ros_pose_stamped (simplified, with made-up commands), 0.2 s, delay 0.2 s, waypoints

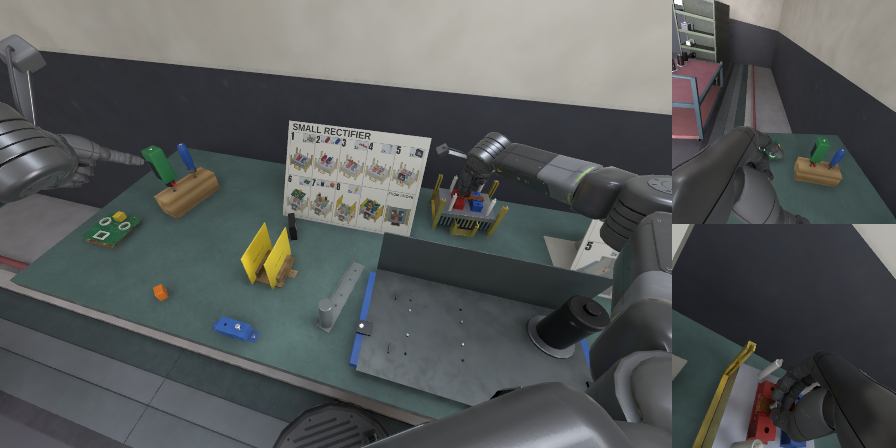R 553 -563 115, -1 -4 -100, 74 -67 2, 3, tips 15 36 124, 24 57 125, 6 52 126, -10 40 64, -22 40 58. L 541 250 381, 69 -33 -65, -42 -91 1, 53, tips 15 1 125, 15 -92 126, 6 -43 72, -10 -40 64, -21 -39 58. Base. Head -16 47. Camera 58 -17 633, 66 -19 -73, -27 -96 0
right_pose: {position: {x: 0.5530, y: -0.5633, z: 0.1153}, orientation: {x: 0.914, y: 0.404, z: -0.013, w: 0.019}}
right_gripper: {position: 0.0035}
right_thumb: {thumb_x: 0.0151, thumb_y: 0.0360, thumb_z: 0.1243}
right_index: {index_x: 0.0242, index_y: 0.0566, index_z: 0.1249}
right_middle: {middle_x: 0.0065, middle_y: 0.0524, middle_z: 0.1256}
right_ring: {ring_x: -0.0098, ring_y: 0.0400, ring_z: 0.0644}
right_little: {little_x: -0.0217, little_y: 0.0395, little_z: 0.0584}
left_pose: {position: {x: 0.5408, y: 0.2502, z: 0.3810}, orientation: {x: 0.886, y: -0.196, z: 0.409, w: 0.094}}
left_gripper: {position: 0.0535}
left_thumb: {thumb_x: 0.0151, thumb_y: 0.0007, thumb_z: 0.1247}
left_index: {index_x: 0.0150, index_y: -0.0921, index_z: 0.1256}
left_middle: {middle_x: 0.0064, middle_y: -0.0434, middle_z: 0.0725}
left_ring: {ring_x: -0.0100, ring_y: -0.0400, ring_z: 0.0644}
left_little: {little_x: -0.0213, little_y: -0.0393, little_z: 0.0580}
base: {forward: 0.0000, left: 0.0000, turn_left: 0.000}
head: {pan: -0.277, tilt: 0.823}

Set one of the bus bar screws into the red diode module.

right_pose: {position: {x: 0.5530, y: -0.5633, z: 0.1097}, orientation: {x: 0.914, y: 0.404, z: -0.010, w: 0.015}}
right_gripper: {position: 0.0006}
right_thumb: {thumb_x: 0.0154, thumb_y: 0.0375, thumb_z: 0.1244}
right_index: {index_x: 0.0239, index_y: 0.0559, index_z: 0.1247}
right_middle: {middle_x: 0.0063, middle_y: 0.0514, middle_z: 0.1246}
right_ring: {ring_x: -0.0098, ring_y: 0.0401, ring_z: 0.0642}
right_little: {little_x: -0.0215, little_y: 0.0396, little_z: 0.0584}
left_pose: {position: {x: 0.5405, y: 0.2504, z: 0.3809}, orientation: {x: 0.886, y: -0.196, z: 0.409, w: 0.093}}
left_gripper: {position: 0.0542}
left_thumb: {thumb_x: 0.0152, thumb_y: 0.0002, thumb_z: 0.1247}
left_index: {index_x: 0.0145, index_y: -0.0928, index_z: 0.1256}
left_middle: {middle_x: 0.0059, middle_y: -0.0434, middle_z: 0.0728}
left_ring: {ring_x: -0.0097, ring_y: -0.0402, ring_z: 0.0646}
left_little: {little_x: -0.0214, little_y: -0.0393, little_z: 0.0583}
base: {forward: 0.0000, left: -0.0003, turn_left: 0.000}
head: {pan: -0.276, tilt: 0.822}
